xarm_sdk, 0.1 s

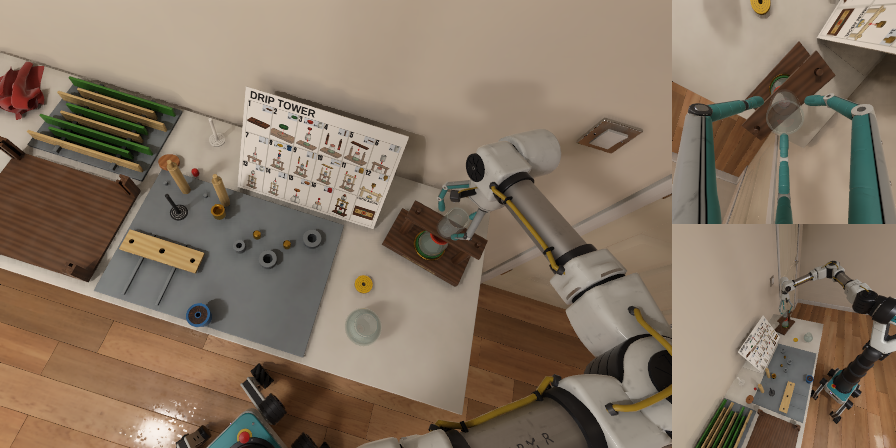R 108 -797 217, 0 -1 -100, 52 -85 1, 72, tips 0 -42 199, 37 21 199, -36 21 199. Base. Camera 124 -294 1001, 20 -33 -92, -69 -72 10
arm.set_servo_cartesian([108.0, -797.2, 217.3, 179.6, 0.0, 31.6])
arm.set_gripper_position(348)
arm.move_thumb(0.0, -41.8, 198.9)
arm.move_index(37.3, 21.0, 199.1)
arm.move_middle(-36.3, 21.2, 199.4)
base.move(0.0, 0.0, 0.0)

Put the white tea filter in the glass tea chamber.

arm.set_servo_cartesian([108.0, -797.3, 217.5, 179.6, 0.0, 31.6])
arm.set_gripper_position(378)
arm.move_thumb(0.0, -45.5, 198.9)
arm.move_index(39.6, 22.2, 199.1)
arm.move_middle(-39.2, 22.5, 199.3)
